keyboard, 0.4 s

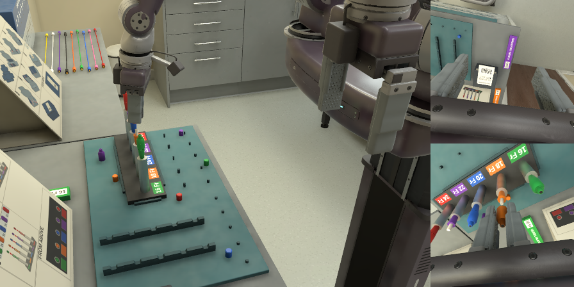R -174 452 828, -10 100 1, -2 0 -100, 16. L 165 237 430, 0 100 -1, 30 -1 -95, 94. Base. Camera 644, 1 54 84, 100 -1 0

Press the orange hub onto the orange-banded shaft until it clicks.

R> f12 x16
